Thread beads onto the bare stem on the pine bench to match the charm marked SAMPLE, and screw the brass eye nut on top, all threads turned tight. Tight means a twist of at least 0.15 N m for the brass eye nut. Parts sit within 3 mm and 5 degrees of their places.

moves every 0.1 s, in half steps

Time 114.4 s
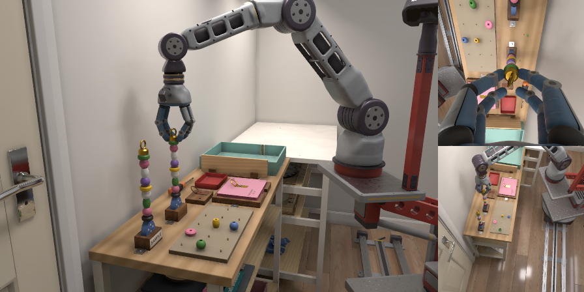C513 R468552502501600500403501524020t519483647i518519648m482515647r482485647e555465528

R500500500t500505498i500490496m500492497r500508497
Rt500508497i500487495m500490495r500510495
R504500499500530500500
R510500494500574500500t500509497i500487496m500494498r500506498
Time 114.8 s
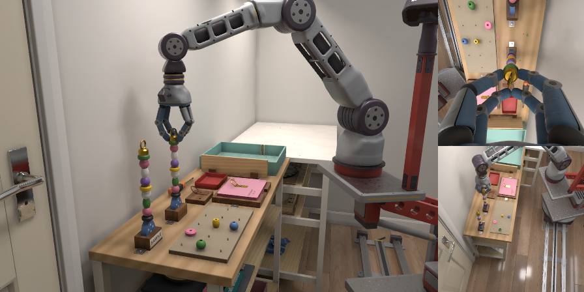C513 R468552502501600500405501532019t519483647i518517646m482507643r482494643e555465528

R513498491500598500500t500509497m500496499
R511498488500604500500r500503499
R509500486500604500500
R505500485500604500500
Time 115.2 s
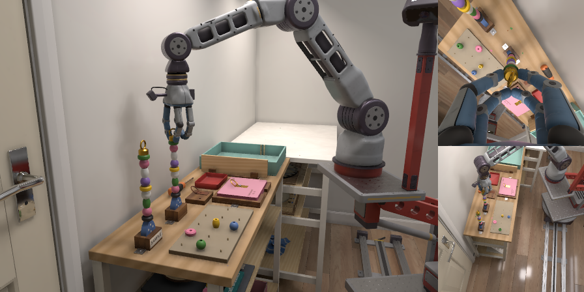C513 R471552500500600500453500588018t519483647i518517647m482507643r482494644e557463527

R502498485500606500500
R499500484500606500500
R498500483500604500500
R494500484499604499500
